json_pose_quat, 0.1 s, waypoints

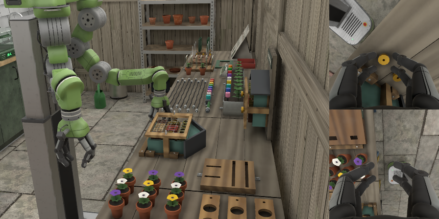R 295 -569 209, 0 0 -100, -100 -1 0, 42, tips 18 -29 146, 18 29 146, -18 29 146, -18 -29 147. L 405 193 31, 0 0 -100, 70 71 0, 34, tips 18 25 147, 18 -25 147, -18 -25 147, -18 24 146. Base. Camera 788 -1544 771, -19 92 -35, 98 19 -3
{"right": {"position": [0.295, -0.569, 0.209], "rotation": [0.000, -0.709, 0.705, 0.001], "gripper": 0.042, "thumb": [0.018, -0.029, 0.146], "index": [0.018, 0.029, 0.146], "middle": [-0.018, 0.029, 0.146], "ring": [-0.018, -0.029, 0.147]}, "left": {"position": [0.405, 0.193, 0.031], "rotation": [0.001, 0.378, 0.926, -0.002], "gripper": 0.034, "thumb": [0.018, 0.025, 0.147], "index": [0.018, -0.025, 0.147], "middle": [-0.018, -0.025, 0.147], "ring": [-0.018, 0.024, 0.146]}, "base": [0.000, 0.000, 0.000]}

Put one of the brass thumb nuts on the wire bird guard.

{"right": {"position": [0.294, -0.568, 0.209], "rotation": [-0.001, -0.709, 0.705, 0.000], "thumb": [0.018, -0.028, 0.146], "ring": [-0.018, -0.028, 0.147]}, "left": {"position": [0.405, 0.192, 0.017], "rotation": [0.003, 0.378, 0.926, -0.001], "middle": [-0.018, -0.025, 0.146], "ring": [-0.018, 0.025, 0.146]}}
